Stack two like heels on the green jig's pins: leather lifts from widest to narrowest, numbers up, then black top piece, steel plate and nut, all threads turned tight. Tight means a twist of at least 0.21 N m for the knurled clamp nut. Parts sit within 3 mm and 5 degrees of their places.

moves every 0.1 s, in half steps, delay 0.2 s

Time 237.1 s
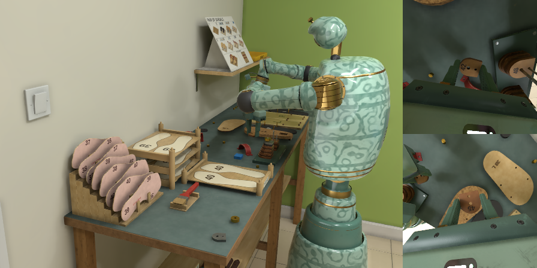C517 R571622759474597496445489583044e646583797 L566646718499600501564501424043e550588648

R531506422505418481500 L448440392
R531506422500420482500 L446456386
R528506422496420483500 L445474384
R529504423493420482500 L445490384
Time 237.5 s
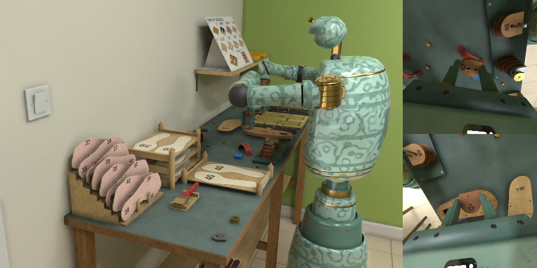C517 R577623743492599493407495537044e635583794 L556631698499600501565501424043e541579627

R529504423489420483500e442518465 L449498396
R529504423484420484500e444526461 L458500413
R529504423480420485500e446528457 L472500442
R532502423478420487500e449528454 L488500473
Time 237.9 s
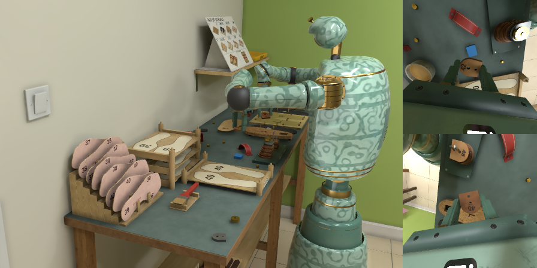C517 R583625727510599490402508480044e623585787 L545628675500600501565501424043e539577603

R531502425476424487500e453532451
R529504426473428486500e456532448
R526502434473438489500e464520457
R520502446477452491500e473514465
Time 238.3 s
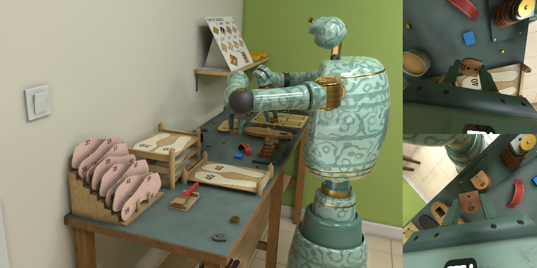C517 R589626712528595486431510429044e612591778 L542628668500600500564500424043e540577596

R513500466484470493500
R507500484492486496500
hold
hold
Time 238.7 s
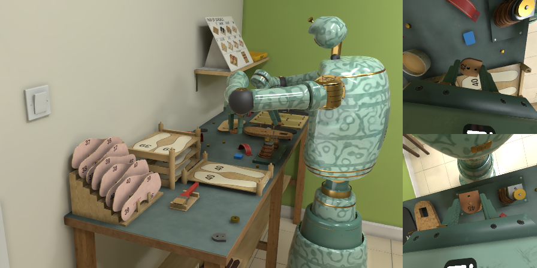C517 R593626700540590484461501408044e606595770 L542628668500600500564500424043e540577596

hold
R497504503500502503500
R494508505500500506500
R492512506501500507500
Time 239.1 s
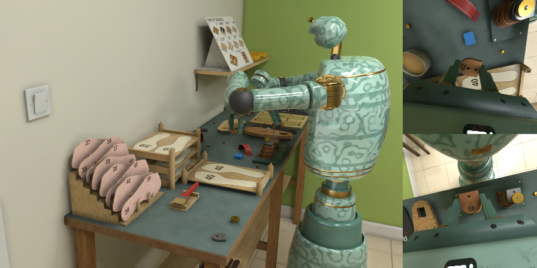C517 R593626700541590484463500407044e606595770 L542628668500600500564500424043e540577596

R491514508501500510500
R491516508499500508500
R492516506500498506500
R494516502
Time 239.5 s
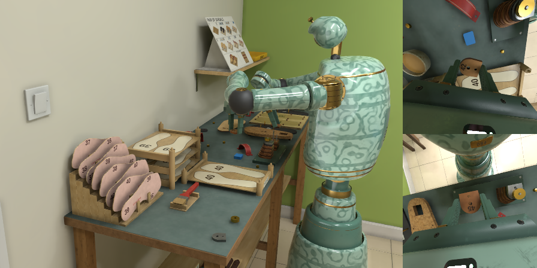C517 R591629701536592483463498407044e607597770 L542628668500600500564500424043e540577596

R499514498500500503500
R502514499
R503514500 L502498499
R503516500
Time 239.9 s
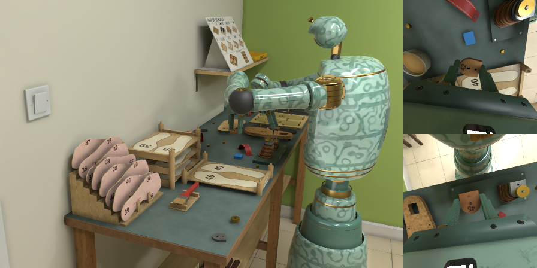C517 R590633702534593483463497407044e608600770 L542628668500600500565500424043e540577596

R500514500
R500510500
hold
hold
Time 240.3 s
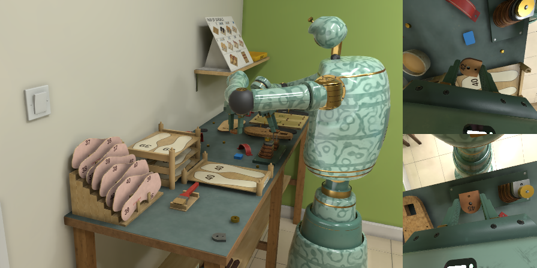C517 R590636702534593483463496407044e610603770 L542628668500600500564500424043e540577596

hold
R504502502
R504506502
R504516502500500497500
R504524502502500496500
R501532502504500492500
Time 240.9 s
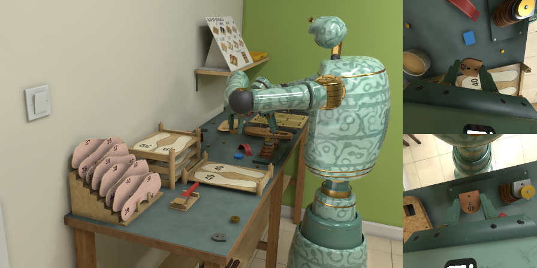C517 R590636702533593483463496407044e610604770 L542628668500600500565500424043e540577596

R498536501505500491500
R500532500504500492500
R500522500503500495513
hold
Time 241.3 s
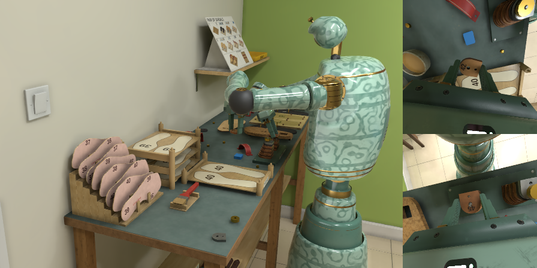C517 R590642702538591484463500407044e610607768 L542628668500600500565500424043e540577596

R502504499
hold
hold
R500494500
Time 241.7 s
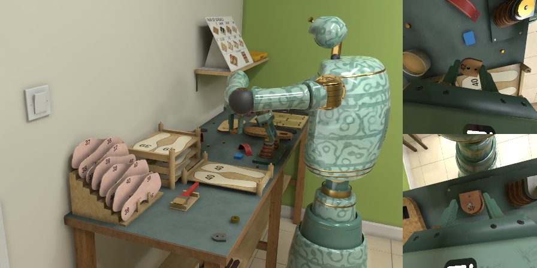C517 R590645702540590486463502407057e610608767 L542628668500600500564500424043e540577596

R500488500
R500472500e493486504
R500454503 L501500502
R497434513500500503500 L513498510500496500500
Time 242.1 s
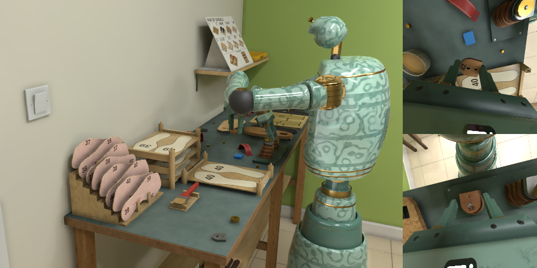C517 R590644702540590486463502407057e610607767 L542628668500600500564500424043e540577596

R493428526502500506500 L528498521500492500500
R485442557506500513500e509430545 L555498540500486500500
R477462587508500522500 L575498558500480500500
R469482615510500528500 L593498573500474500500e495486588
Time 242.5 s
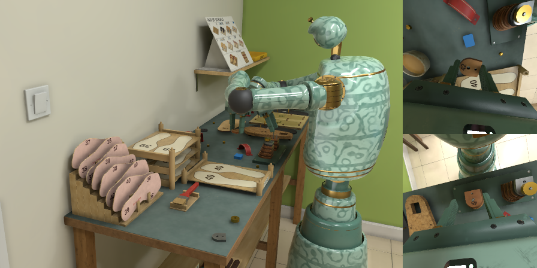C517 R590634703539591486463501407057e608598771 L543628669500600500566500425043e540577598

R464496632511500532500e575480565 L603498578502472499500e503484602
R461502637511500532500e581490560 L608498582502472499500e510480612
R463500630513500531500e578504547 L607496580502470499500e520476617
R471502611512500527500 L603496578502470499500e531476618
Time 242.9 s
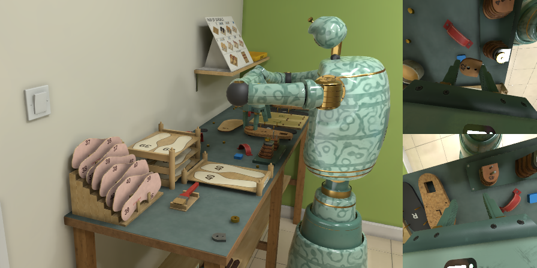C517 R583628726521598492463501407057e618590783 L562628684500600500578500438043e539573615

R477500585510500521500 L599496574502472499500e536478605
R487500547 L583498561502478499500e536482587
R494500515 L563498547502484499500e533488567
R497502500501500502500 L535500526502490499500e518496534
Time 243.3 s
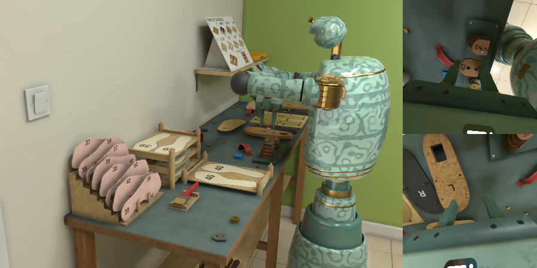C517 R577628749502600499462500407057e632592791 L583628700500600500590500455043e545568639

Le506498510
R502498499
hold
hold
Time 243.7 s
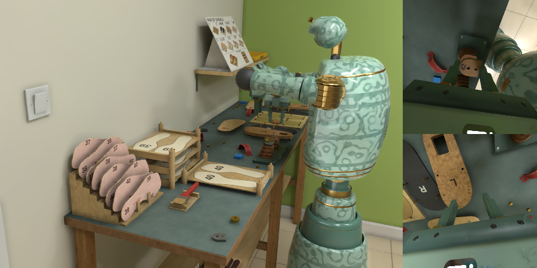C517 R576628751500600500462500407057e633592791 L591627707500600500593500463043e549566648

L500498500
hold
L500498500
L500498500
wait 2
L499504496
L498508488504500502500
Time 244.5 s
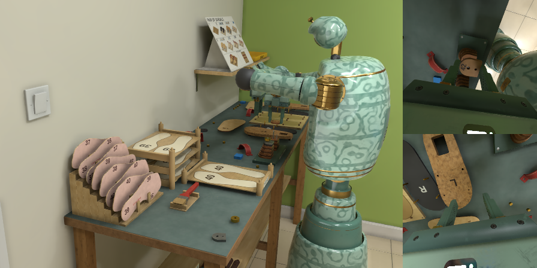C517 R576628751500600500462500407057e633592791 L591627707500600500593500463043e549566648

L495514481505500503500
L493516477508500504500
L496518480507500502500
L498516486505500503500
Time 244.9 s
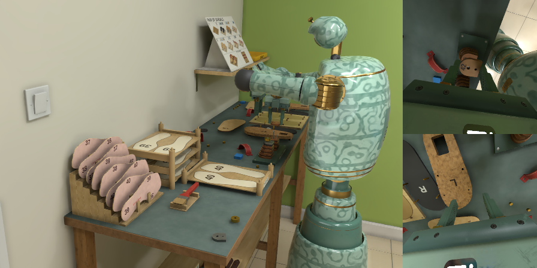C517 R576628751500600500462500407057e633592791 L590629705499600503593502463043e548567646

L499516493
L499516496
L500516497
L500514500
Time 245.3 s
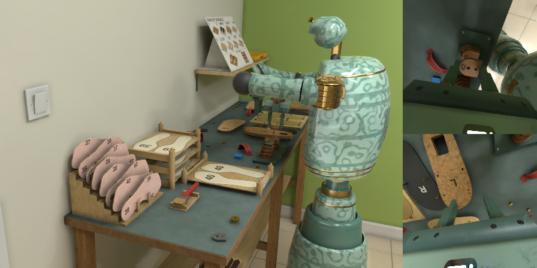C517 R576628751500600500462500407057e633592791 L590633702497600507593505463043e546570642

L501514502e500520500
L500512500
L502508499
hold
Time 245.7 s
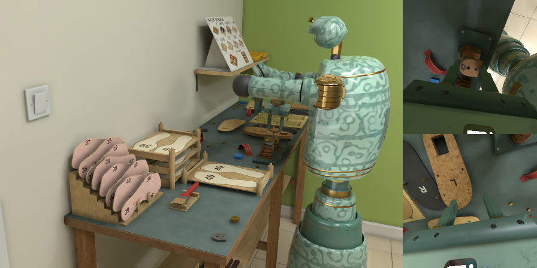C517 R576628751500600500462500407057e633592791 L590636702497600506593505463043e546573642

hold
hold
R500488497 L500504497
R500474497 L502510496
R500464500 L502522496496500498500
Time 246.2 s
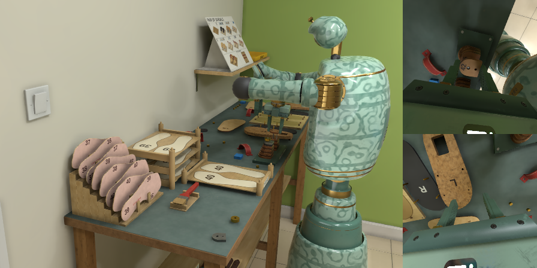C517 R576628751500600500462500407057e633592791 L590637702497600506593505463043e546574642

R500462500 L500532497492500496500
R500474500 L500532500489500496500
L500526500489500496513
R502498499 L500514500
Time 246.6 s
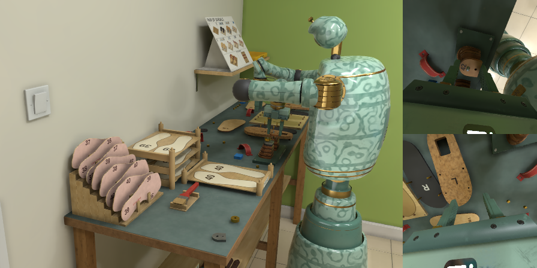C517 R576622751500600500462500407057e632587792 L590641701498600504593503463043e546577643

hold
hold
hold
hold
L500494500
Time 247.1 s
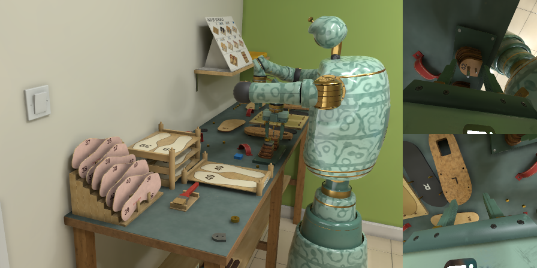C517 R576620751500600500462500407057e632586792 L590645701500600499593500462056e547579644

L500480500
L502464499
L502444499
L502426499
L500410500e500436497
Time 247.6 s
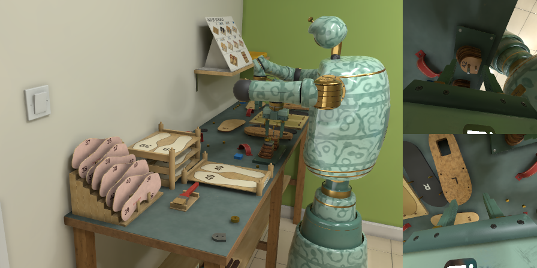C517 R576620751500600500462500407057e632586792 L590641702500600500593500462056e547576644

L500400500e503432495
L502396499
L502396499
L503412500
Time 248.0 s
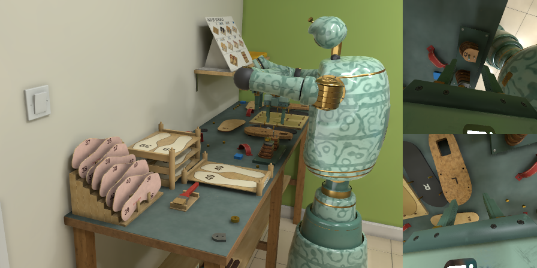C517 R576620751500600500462500407057e632586792 L589623702500600500593500463056e547563644

L501434502
L500464500
hold
hold
